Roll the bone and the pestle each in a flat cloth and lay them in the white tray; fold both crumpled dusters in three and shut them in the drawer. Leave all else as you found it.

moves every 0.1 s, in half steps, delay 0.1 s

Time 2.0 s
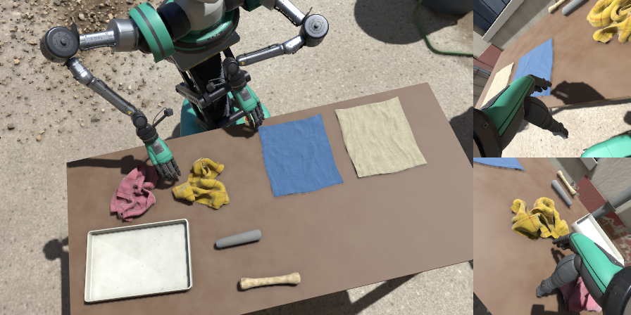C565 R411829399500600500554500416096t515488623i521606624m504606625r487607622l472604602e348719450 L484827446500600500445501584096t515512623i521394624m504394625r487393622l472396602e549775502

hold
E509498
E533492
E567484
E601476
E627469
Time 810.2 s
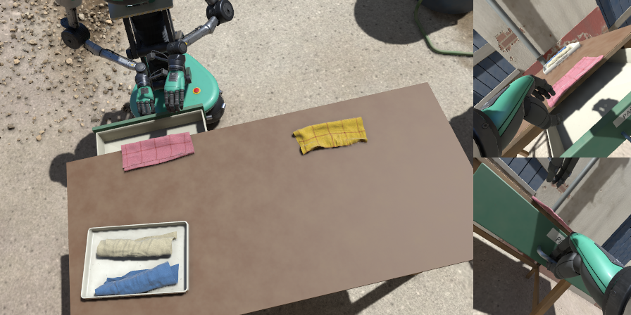C565 R379864472511575434519434428000t515540623i517552625m504550625r487555621l471553610e294821556 L412821458496589455507545589044t515483625i521424625m504424625r487423621l473422609e457814571

R498496518
R498496518
R498496520
R498496520
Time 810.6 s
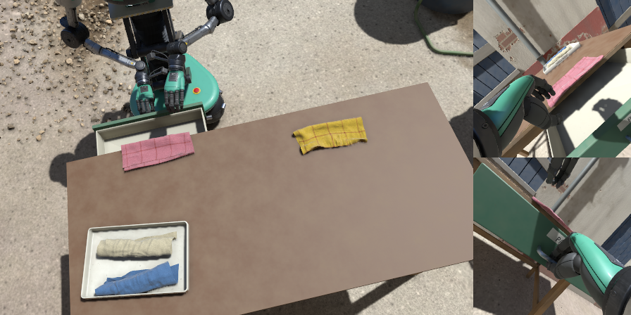C565 R379864474511575434519434428000t515540623i517552625m504550625r487555621l471553610e293821557 L412821458496589455507545589044t515483625i521424625m504424625r487423621l473422609e457814571

R498496520
R498496520
R498496520
R498496520
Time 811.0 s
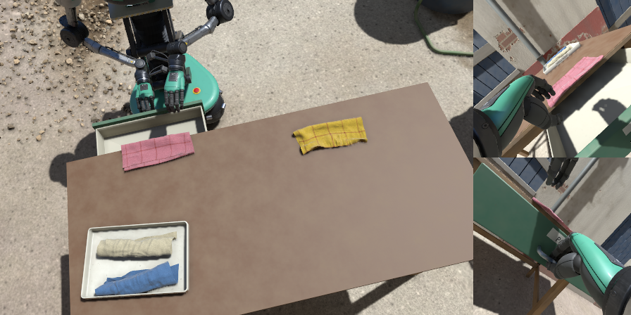C565 R378864477511575434519434428000t515540623i517552625m504550625r487555621l471553610e292821559 L412821458496589455507545589044t515483625i521424625m504424625r487423621l473422609e457814571

R498496518
R498496520
R498496520
R498496520
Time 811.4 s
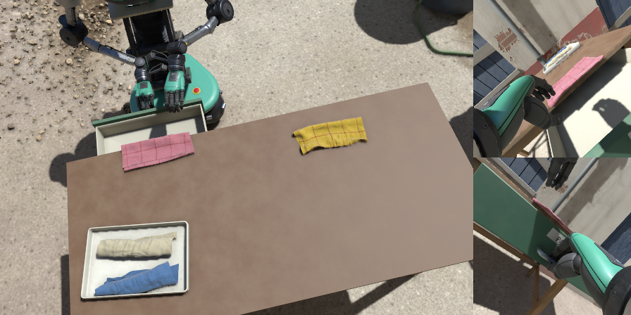C565 R378864479511575434519434428000t515540623i517552625m504550625r487555621l471553610e291821560 L412821458496589455507545589044t515483625i521424625m504424625r487423621l473422609e457814571

R498496518
R498496518502500498500
R498496520
R498496520502500498500
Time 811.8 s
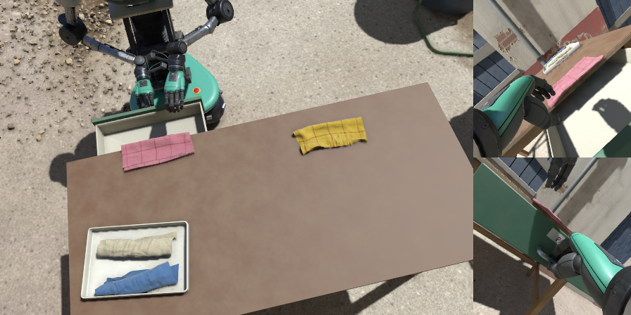C565 R377864481511575435519434427000t515540623i517552625m504550625r487555621l471553610e291821561 L412821458496589455507545589044t515483625i521424625m504424625r487423621l473422609e457814571

R498496520
R498496518502500498500
R498496518
R498496518504502499500
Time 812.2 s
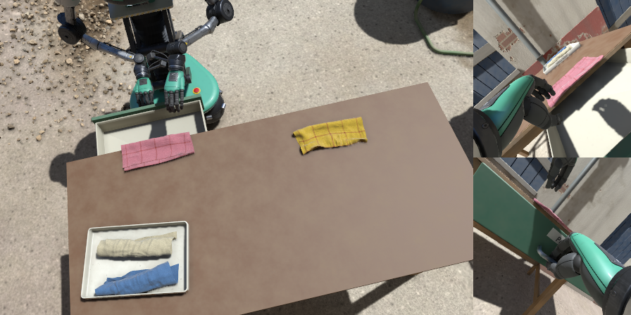C565 R377864484511576436520435427000t515540623i517552625m504550625r487555621l471552610e289820562 L412821458496589455507545589044t515483625i521424625m504424625r487423621l473422609e457814571

R498496520
R498496520502500498500
R498496520502500498500
R498496520
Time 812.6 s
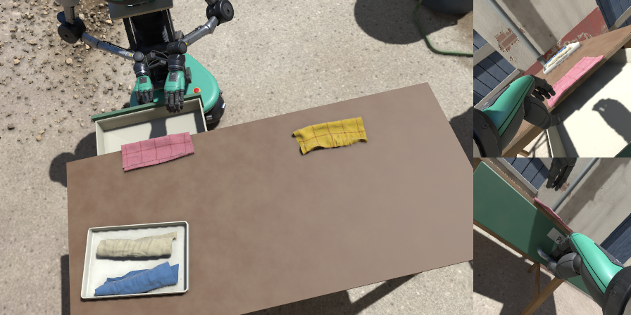C565 R376864486510577437520436425000t515540623i517552625m504550625r487555621l471552610e289820564 L412821458496589455507545589044t515483625i521424625m504424625r487423621l473422609e457814571

R498496520504500499500
R498496518
R498496518
R498496520502502498500
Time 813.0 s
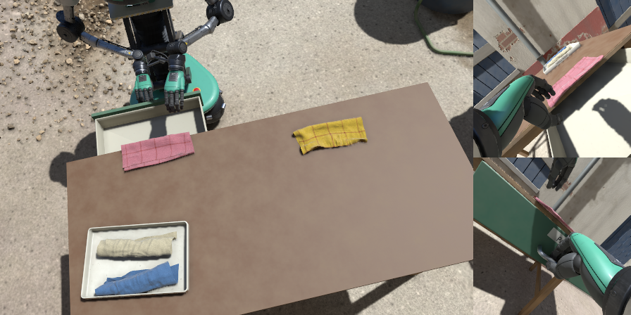C565 R376864489510578439520438424000t515540623i517552625m504550625r487555621l471552610e287820565 L412821458496589455507545589044t515483625i521424625m504424625r487423621l473422609e457814571

R498496520
R500496520504500499500
R498496518
R498496518504500499500
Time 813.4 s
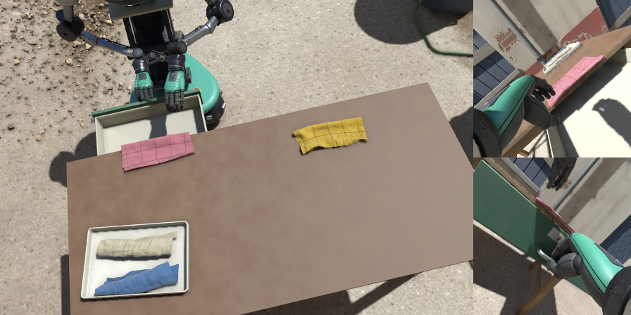C565 R375864491509579440520439423000t515540623i517552625m504550625r487555621l471552610e287820566 L412821458496589455507545589044t515483625i521424625m504424625r487423621l473422609e457814571

R498496520
R498496520
R500496520502500498500
R500496520504500499500
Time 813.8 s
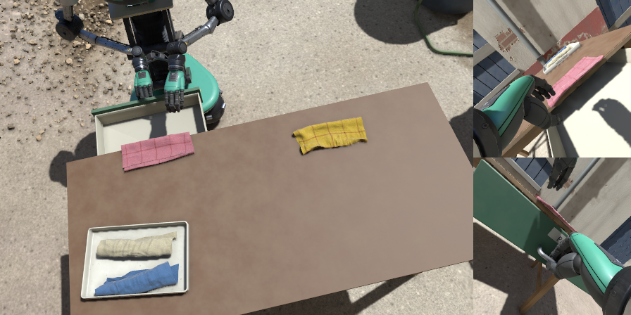C565 R375864494509580441521440422000t515540623i517552625m504550625r487555621l471552610e286819568 L412821458496589455507545589044t515483625i521424625m504424625r487423621l473422609e457814571

R500496520
R498496520
R498496520502500498500
R500496520504500499500
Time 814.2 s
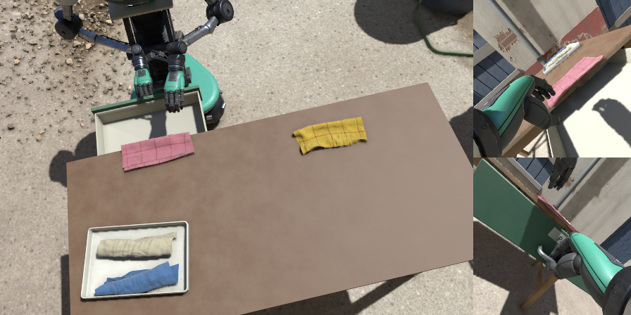C565 R374864496509581442521442422000t515540623i517552625m504550625r487555621l471552610e285819569 L412821458496589455507545589044t515483625i521424625m504424625r487423621l473422609e457814571

R500496518
R500496518504500499500
R500496520
R500496520
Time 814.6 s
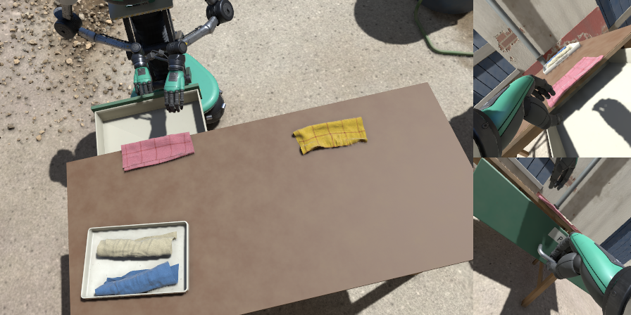C565 R374864498508582444522444420000t515540623i517552625m504550625r487555621l471552610e284819570 L412821458496589455507545589044t515483625i521424625m504424625r487423621l473422609e457814571

R500496520502502498500
R500496520504502499500
R500496520
R499496524505500497500
